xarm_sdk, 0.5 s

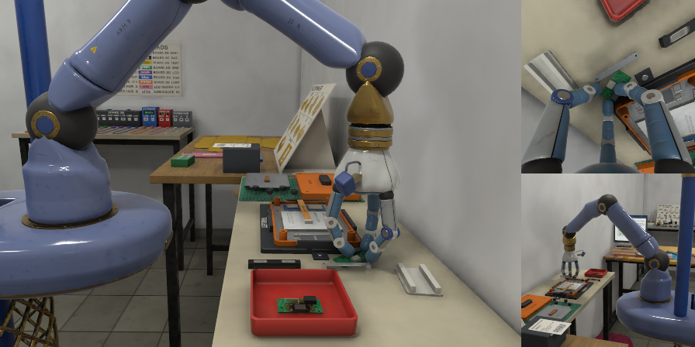R 556 -152 822, 1 0 -100, -45 89 0, 22, tips 0 -19 147, 16 9 147, -17 9 147. Base. Camera 398 -673 1047, 1 98 -22, 100 -1 1
arm.set_servo_cartesian([556.1, -152.2, 821.6, -179.8, 0.4, -152.9])
arm.set_gripper_position(133)
arm.move_thumb(0.0, -19.4, 147.1)
arm.move_index(16.5, 9.4, 146.7)
arm.move_middle(-16.7, 9.1, 146.6)
base.move(0.0, 0.0, 0.0)

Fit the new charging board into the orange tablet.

arm.set_servo_cartesian([556.0, -152.0, 821.5, -179.7, 0.4, -153.0])
arm.set_gripper_position(61)
arm.move_thumb(0.0, -11.6, 147.1)
arm.move_index(11.4, 6.3, 146.7)
arm.move_middle(-11.3, 6.8, 146.7)
